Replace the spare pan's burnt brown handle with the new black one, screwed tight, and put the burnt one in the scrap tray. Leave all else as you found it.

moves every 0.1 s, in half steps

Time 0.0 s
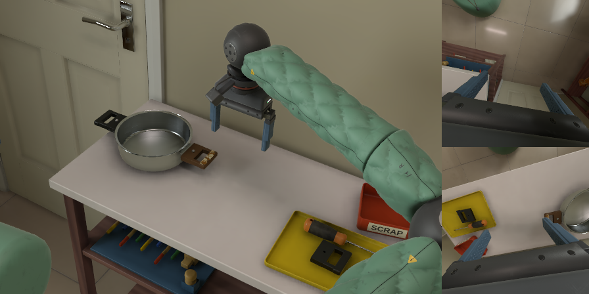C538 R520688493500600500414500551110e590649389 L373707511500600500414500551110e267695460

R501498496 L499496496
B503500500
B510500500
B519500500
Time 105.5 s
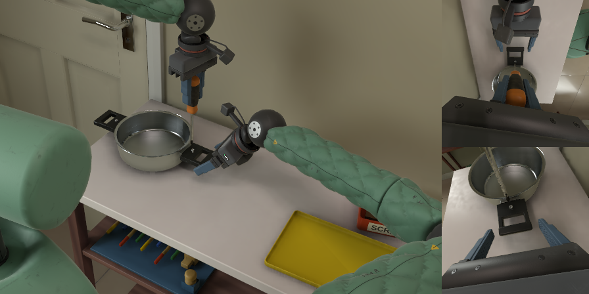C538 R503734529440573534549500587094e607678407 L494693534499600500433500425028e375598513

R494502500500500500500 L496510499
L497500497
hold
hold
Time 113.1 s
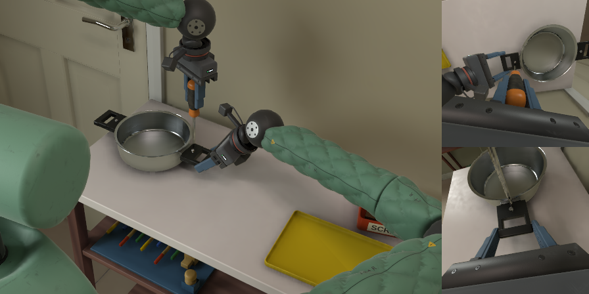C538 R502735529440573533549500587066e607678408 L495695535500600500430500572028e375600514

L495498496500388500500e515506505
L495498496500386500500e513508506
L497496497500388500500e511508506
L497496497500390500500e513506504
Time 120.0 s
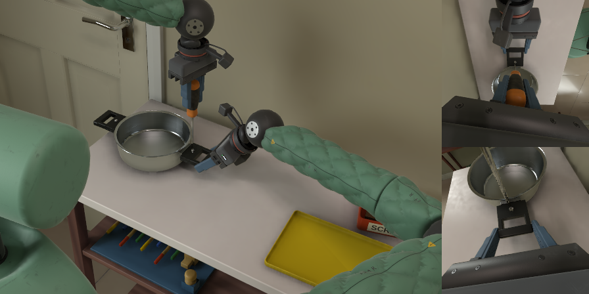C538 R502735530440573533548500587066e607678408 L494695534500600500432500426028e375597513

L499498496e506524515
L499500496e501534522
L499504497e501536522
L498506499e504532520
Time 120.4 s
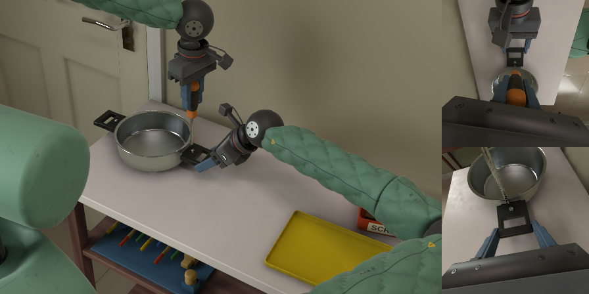C538 R502735530440573533548500587066e607678408 L493696534500600500432500426028e374601515

L501506498
L501504498500506500500
L501504498500544500500
L502504501500582500500e501544523
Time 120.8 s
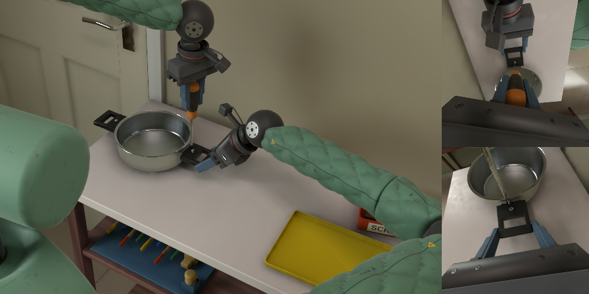C538 R502735529440573533549500587066e607678408 L494696534499600501418500443028e373604516

L501504503498598499500
L501504503498600499500e504534518
L501504498501602498500
L503504499501606498500
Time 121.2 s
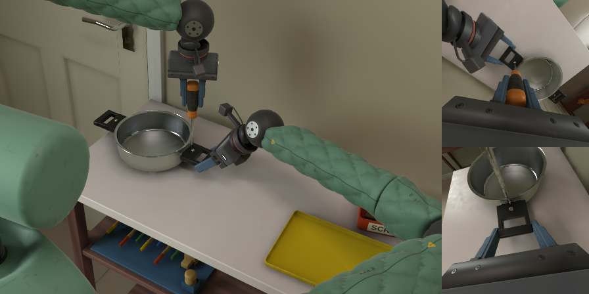C538 R502735530440573533549500587066e607678408 L494696535500600500401500514028e372610519

L505504497500608500500
L505504497500606500500e510544520
L506504496500606500500
L505504497498606499500e506544521
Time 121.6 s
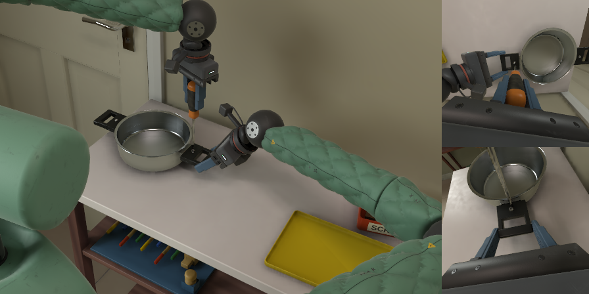C538 R502735530440573533549500587066e607678408 L495696535499600501440499580028e371616522

L506504496498606499500
L500504494499606497500e507540517
L501504492501608498500
L501504492500604500500
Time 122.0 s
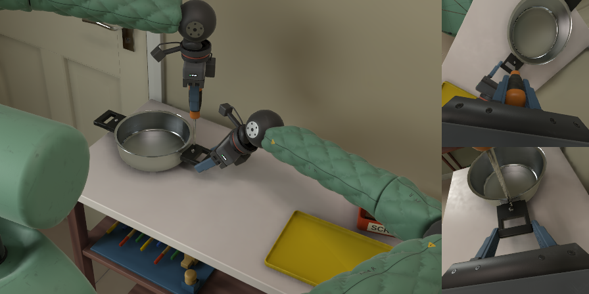C538 R502735530440573533549500587066e607678408 L495696534500600501514499599028e370622524

L503504492499604502500
L501504492499604502500
L501504492499600502500e514502502
L499504496497600501500e512500502
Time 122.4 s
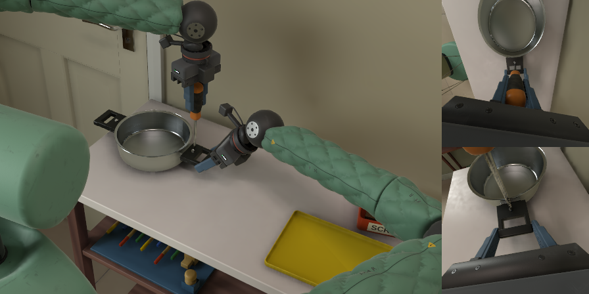C538 R502735530440573533549500587066e607678408 L496696534500600501579500562028e370623525

L498504493499600502500
L496504494500600500500
L494504494500602500500e509506503
L495504496499602502500e510500501
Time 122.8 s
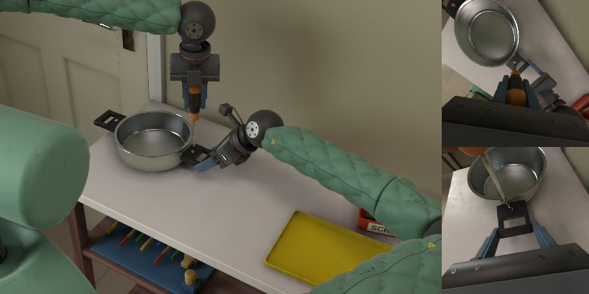C538 R502735530440573533549500587066e607678408 L495696533501600500600499493028e369623525

L496504494501604503500
L494504498499606502500e506532513
L494504498499582502500
L496504499499542502500
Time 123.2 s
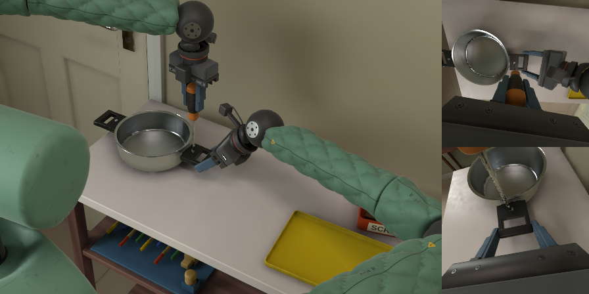C538 R502735530440573533548500587066e607678408 L494696533501600500575499434028e368625525

hold
hold
L497494495
L497488495501494503500e519476494
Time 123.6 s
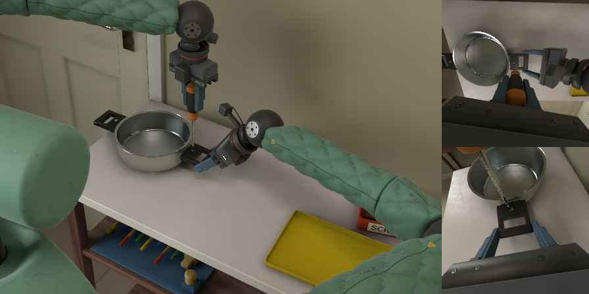C538 R502735530440573533548500587066e607678408 L494696533501600500574499433028e368625525

L502486494501462503500e525458487
L504488495500428500500e525464489
L504494499500408500500e523474493
L504496501500400500500
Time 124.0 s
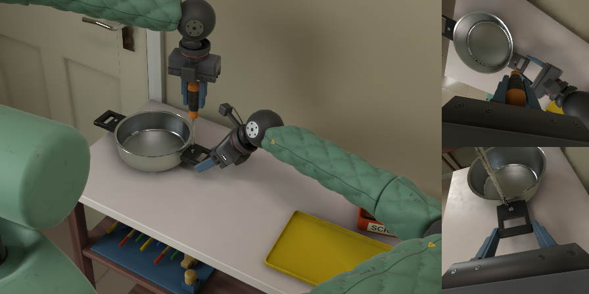C538 R502735530440573533549500587066e607678408 L495695533500600500598500482028e370616522

L502498501500398500500
L504496499500398500500e523482495
L502496501500398500500
L501496503500398500500e520490498
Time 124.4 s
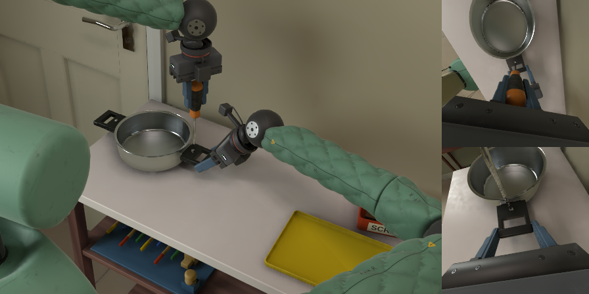C538 R502735530440573533549500587066e607678408 L495695534500600500584500555028e372610519

L503496499502400501500e519496500
L501498498502396501500
L499496502500396500500
L499494502500394500500
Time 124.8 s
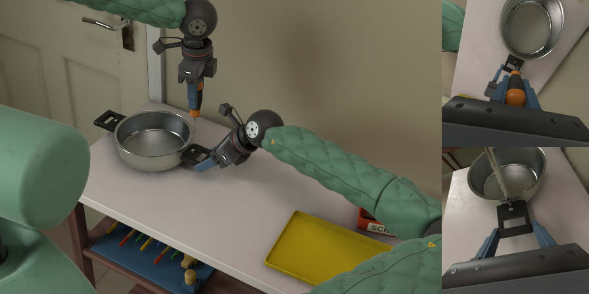C538 R502735530440573533549500587066e607678408 L495695534500600500521500598028e374605517

L497496501500396500500e525478489
L497498501500394500500e518490496
L494496500501394498500e514502502
L498496499500394500500e513506506
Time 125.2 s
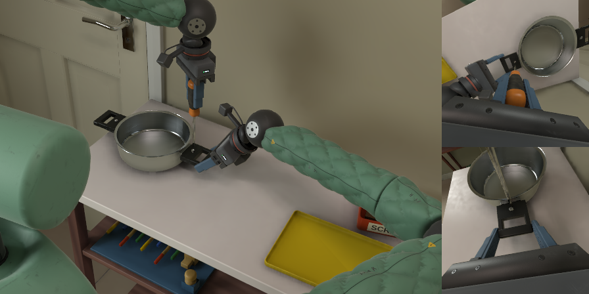C538 R502735530440573533549500587066e607678408 L495695535500600500446500584028e376600514

L496496499500394500500e513508506
L497498497500394500500e513508506
L497498497500396500500e511506506
L495496496500394500500e511504504
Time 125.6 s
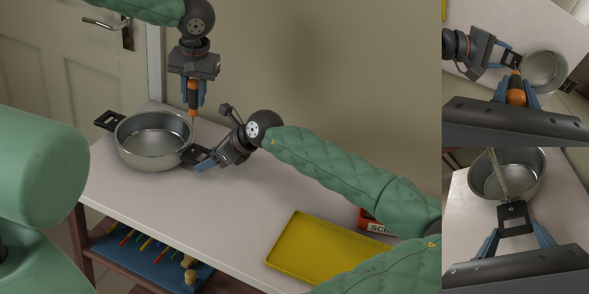C538 R502735530440573533549500587066e607678408 L494695535500600500402500521028e375599514

L495496496500396500500e511506504
L497496497500394500500e511508506
L500496494502396501500e513508506
L501496492502394501500e513506506
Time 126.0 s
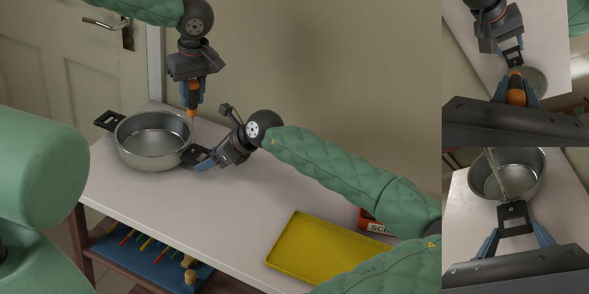C538 R502735530440573533549500587066e607678408 L494695534500600500416500446028e375598513

L496496494501422498500e511508506
L497496497501464498500
L501496498500492500500
hold
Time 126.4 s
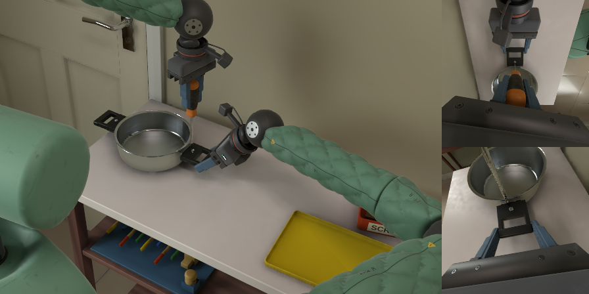C538 R502735530440573533549500587066e607678408 L493695534500600500433500426028e375598512

hold
hold
hold
L499500497e510522516
L499502497e506532521
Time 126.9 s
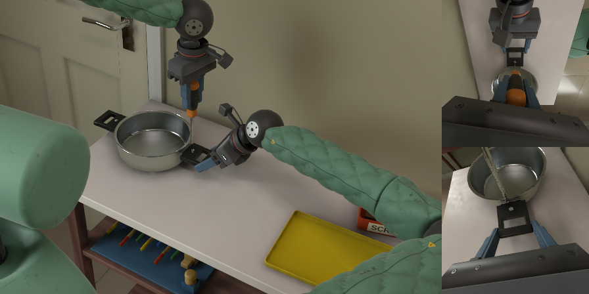C538 R502735530440573533549500587066e607678408 L493695534500600500433500426028e375599513

L499504497e505536523
L499506497e506534521
L501506498e511526516
L501504498500506500500e513520513
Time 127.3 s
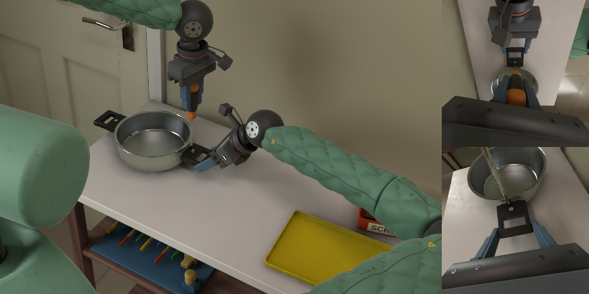C538 R502735530440573533549500587066e607678408 L493696534500600500432500427028e373603516

L501506498500542500500e509530518
L502506501500582500500
L502506501500600500500
L501506503498602499500
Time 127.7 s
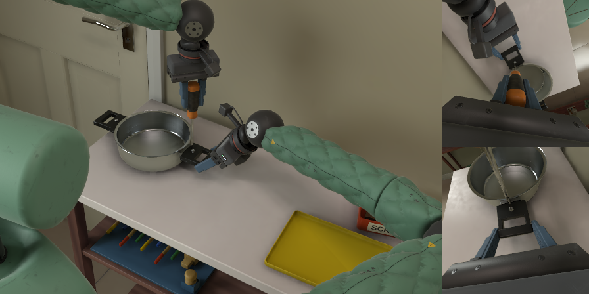C538 R502735529440573533549500587066e607678408 L494696535500600501403500477028e372607518

L501506503498602499500
L503504499500604500500
L504504495502606501500
L505504497500608500500e511538518
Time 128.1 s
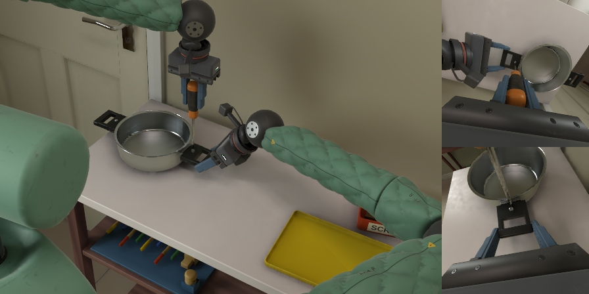C538 R502735529440573533549500587066e607678408 L494696535500600501414499551028e371613521

L503504499498606499500
L504504495500606500500e506544519
L503504492501608498500
L506504494498606499500e509540518
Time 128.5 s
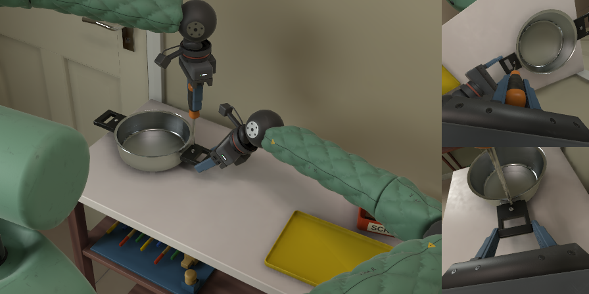C538 R502735530440573533549500587066e607678408 L495696535500600501475499597028e371619523

L504504493498606499500e509540518
L504504493498606499500
L501504492498602499500
L501504492498604499500
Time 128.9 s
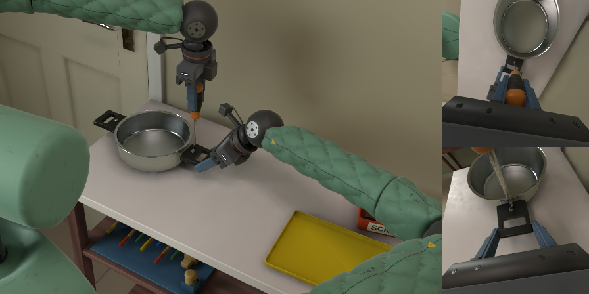C538 R502735530440573533549500587066e607678408 L496696534500600501542500591028e371624525

L499504491498602499500e513494500
L497504491500600500500e513492498
L499504491499602502500e511512506
L496504492499604502500e508534513
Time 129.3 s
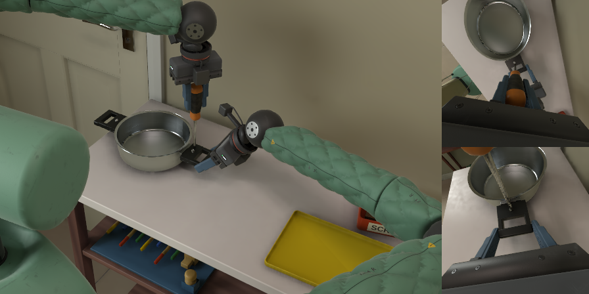C538 R502735529440573533549500587066e607678408 L495696533500600501596499528028e370623524

L496504494497606501500e511510506
L494504494497602501500
L496504494499602504500
L496504494499604504500
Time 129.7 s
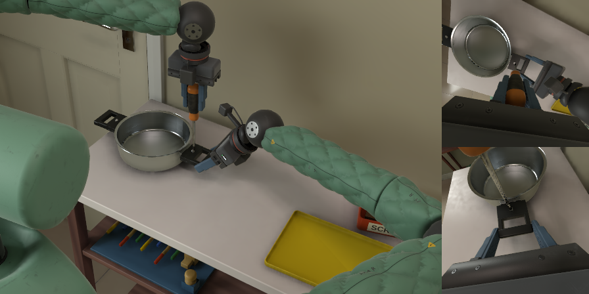C538 R502735529440573533549500587066e607678408 L495696533501600501589500454028e369624525

L495504496499578502500
L496504494499536502500
L497504495
hold
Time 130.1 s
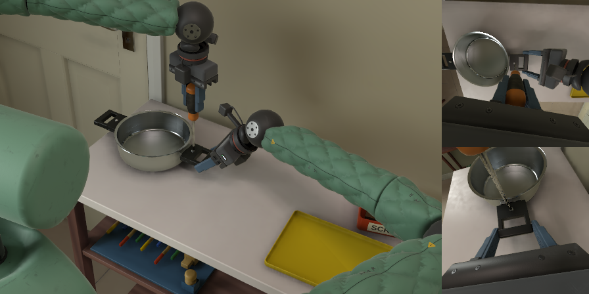C538 R502735529440573533548500587066e607678408 L494696533501600501574500433028e368625525

L499504497497502503500
L499500497497512503500e518498502
L499494496499526504500e521470492
L497492497499504502500e527444482
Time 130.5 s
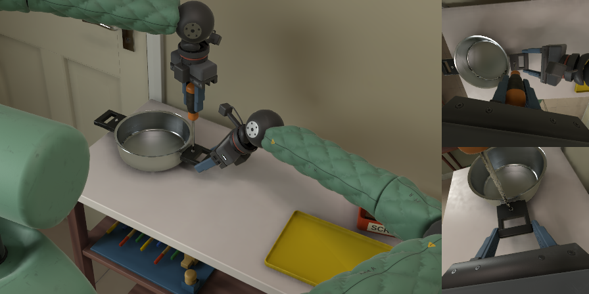C538 R502735530440573533548500588066e607678408 L494696533500600500567500426028e369622524

L501492498499456502500
L502492501500422500500
L502496501500404500500
L503496499502396501500
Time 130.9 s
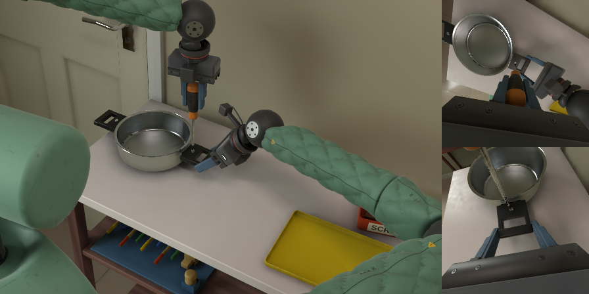C538 R502735530440573533548500587066e607678408 L494696534500600500597500476028e371612520

L503496499502394501500e522486497
L501494498500398500500e516498501
L500496500500400500500
L500496500500394500500
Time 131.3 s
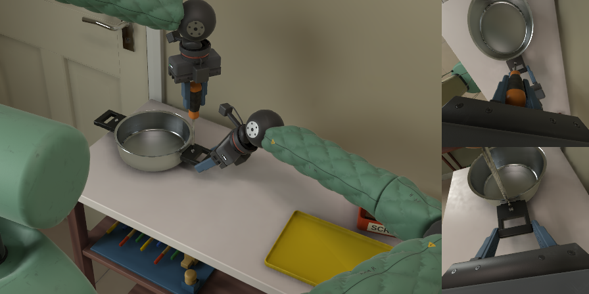C538 R502735530440573533548500587066e607678408 L495696534500600500586500551028e373607518

L501496498500390500500e523474489
L501496496502390501500
L499496497500388500500e523486495
L498496499501388498500e513504504
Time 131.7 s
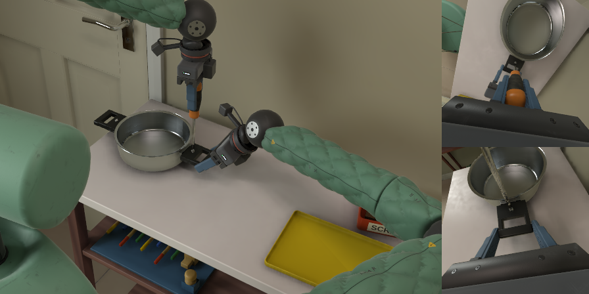C538 R502735529440573533549500587066e607678408 L495695534500600500520500598028e376599514

L497498501500388500500e512512508
L498498499500386500500e515510507
L499496497500388500500e513510506
L499496497500388500500e513510506
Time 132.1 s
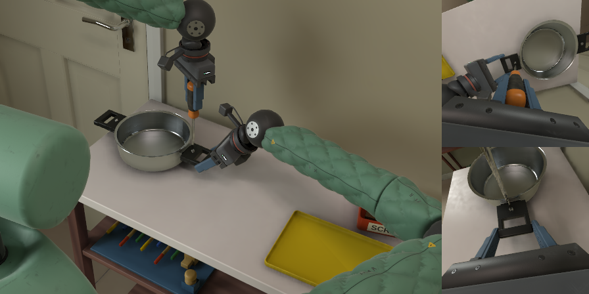C538 R502735529440573533548500587066e607678408 L495696534500600500441500581028e376599514

L499496497500388500500e513508506
L499496497500386500500e512508508
L499498497500390500500e512510508
L499498497500390500500e513510506
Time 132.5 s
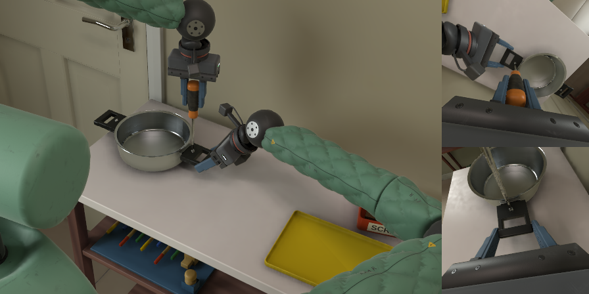C538 R502735530440573533549500587066e607678408 L494696534500600500400500510028e376599514

L499496496500390500500e513510506
L499496496500392500500e512510508
L499498497500392500500e512510508
L499502496502404501500e514512509
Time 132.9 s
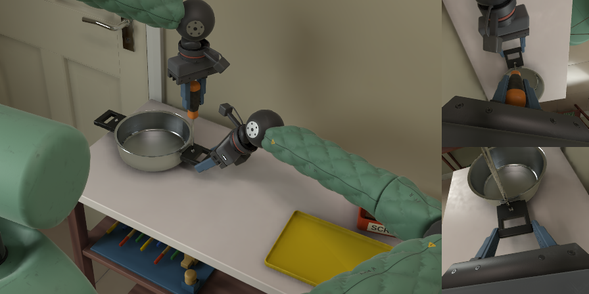C538 R502735530440573533549500587066e607678408 L494696534500600500423500436028e375599514

L501510496502432501500e515516511
L499512497501482498500e511526516
L499508497500550500500e503540524
L499506497500598500500e496554530
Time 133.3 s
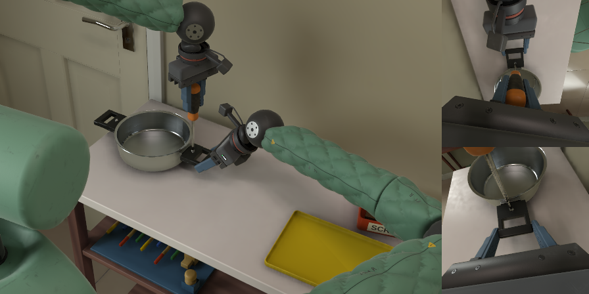C538 R502735529440573533549500587066e607678408 L494697534500600501419501441028e375602515

L498506499498612499500
L500506500497612501500
L501506498499614502500e504552527
L501506498500616500500
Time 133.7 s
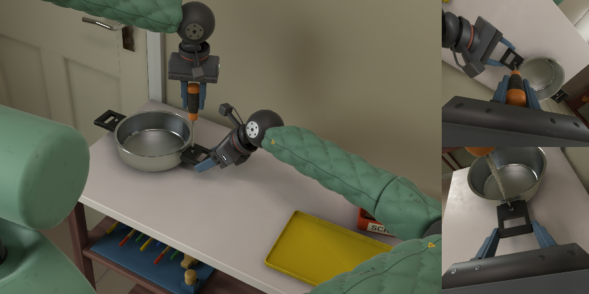C538 R502735529440573533549500587066e607678408 L494697534500600501402500520028e372610519

L499508497500616500500
L499506497500614500500e508546521
L503506499499614502500
L503508499499616502500e510546520
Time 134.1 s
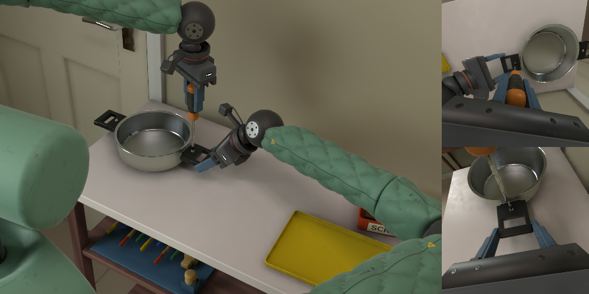C538 R502735529440573533549500587066e607678408 L495697534500600500441500581028e370617523

L501508498500614500500e511544518
L501506498500616500500e505542516
L499506497500612500500
L501508498500608500500
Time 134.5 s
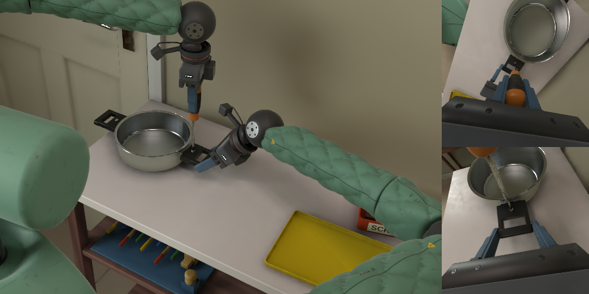C538 R502735530440573533549500587066e607678408 L495697534500600500529500596028e370623525

L500508494502608501500
L500506494502610501500
L499506497500612500500
L499506497500616500500
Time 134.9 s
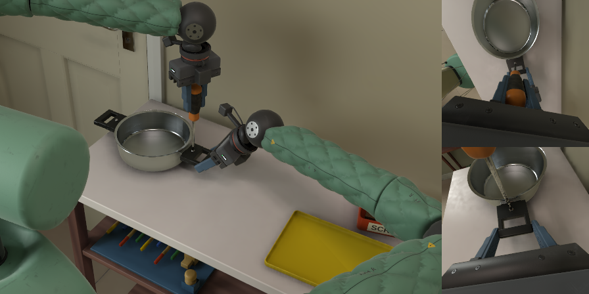C538 R502735530440573533549500587066e607678408 L495697534500600500589500545028e369626526

L499508496500616500500
L499508497500614500500
L499506497500614500500
L499506497500614500500e511512506
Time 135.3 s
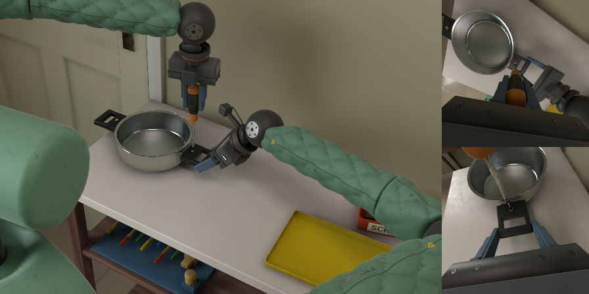C538 R502735530440573533549500587066e607678408 L495697533500600500593500464028e369628526

L499508497500602500500
L499508497500558500500
L501508498500522500500
hold
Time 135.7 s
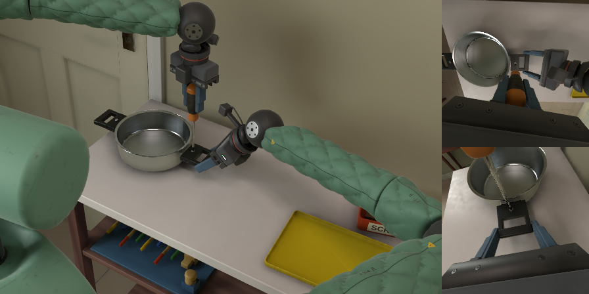C538 R502735529440573533549500587066e607678408 L495697534500600500574500433028e369629526

hold
L497498497501518498500e515478494
L497490497501526498500e516444482
L500488494502488501500e523440480
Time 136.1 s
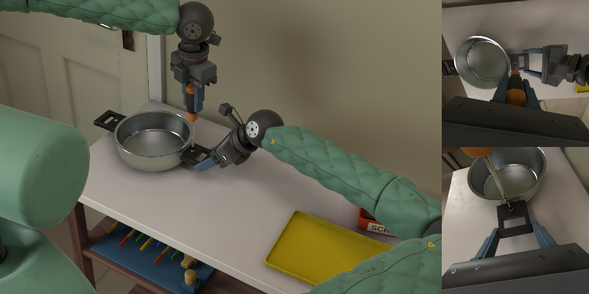C538 R502735530440573533549500587066e607678408 L494697534500600500568500427028e369622524

L502488494502442501500
L501494496500414500500
L503496499500400500500
L503496499500394500500
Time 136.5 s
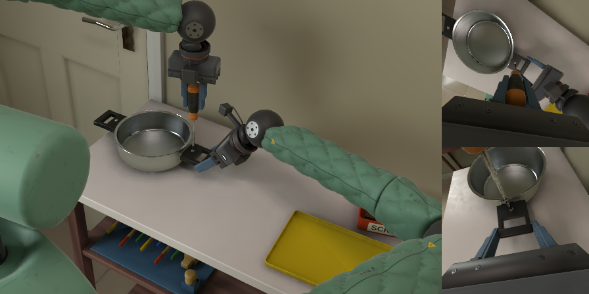C538 R502735530440573533549500587066e607678408 L495696533500600500599500484028e371613521

L501496498500396500500e523482495
L500496500500396500500e519494500
L500496500500396500500e519496500
L500496500500392500500
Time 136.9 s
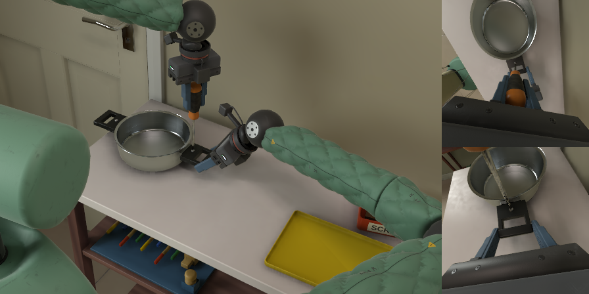C538 R502735530440573533548500587066e607678408 L495696534500600500581500558028e373608518

L501496498500388500500
L499496497500384500500e527470488
L501496498502386501500e526478492
L498496499500384500500e522492497
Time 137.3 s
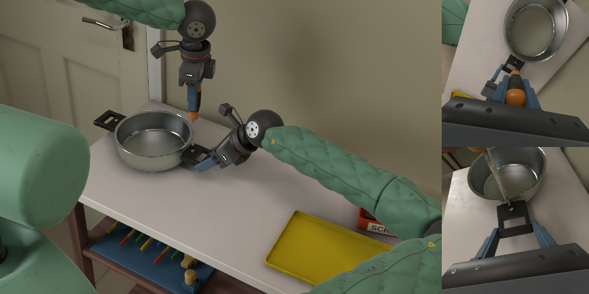C538 R502735529440573533549500587066e607678408 L495696534500600500510500600028e375601515

L500496500500388500500e516504503
L498498499500388500500e513510506
L499498497500388500500e512510508
L499498497500388500500e512510508
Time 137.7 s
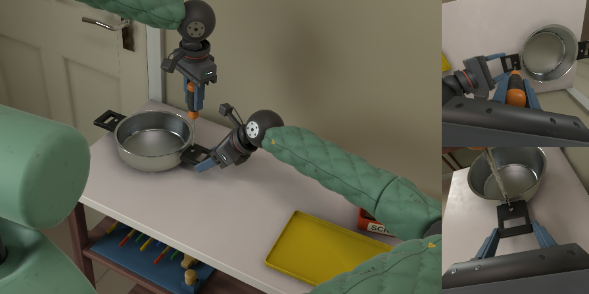C538 R502735530440573533548500587066e607678408 L495696534500600500432500573028e376600514

L499496497500388500500e513508506
L497496497500388500500e511510506
L499496497500388500500e510510508
L499496497500392500500e512510508
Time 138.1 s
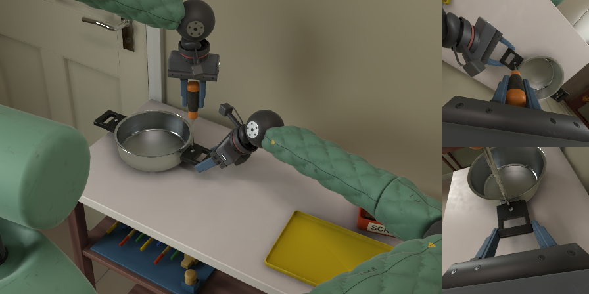C538 R502735530440573533549500587066e607678408 L494696534500600500401500510028e375599514

L499496497500390500500e513508506
L500498494502392501500e513510506
L502498494502398501500e512510508
L497504495501418498500e514512509
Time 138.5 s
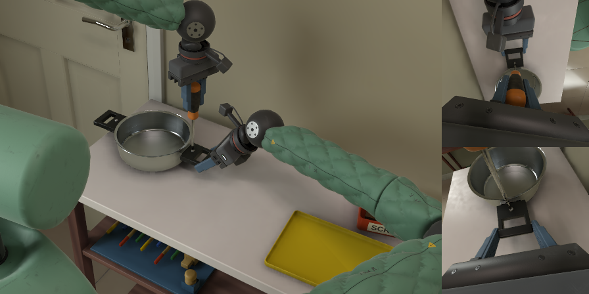C538 R502735530440573533549500587066e607678408 L494696534500600500429500430028e376599514

L497510497501452498500e513518513
L501510498500516500500e508534521
L501506498499580502500e505548529
L499506497500608500500
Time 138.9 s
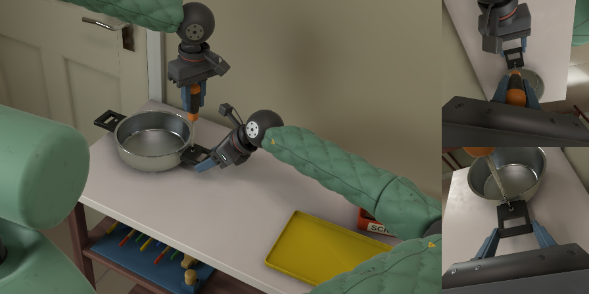C538 R502735529440573533549500587066e607678408 L494697534500600501413500450028e374603516

L497506501498612499500e499554527
L501506498499614502500
L503506499499616502500e506554527
L503506499499614502500
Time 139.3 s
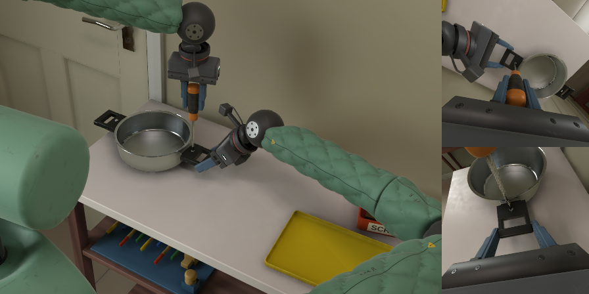C538 R502735529440573533549500587066e607678408 L494697534500600500404500529028e372611520

L500506500498616499500e503550524
L501506498500616500500
L501506498500614500500e506544519
L501506498500616500500
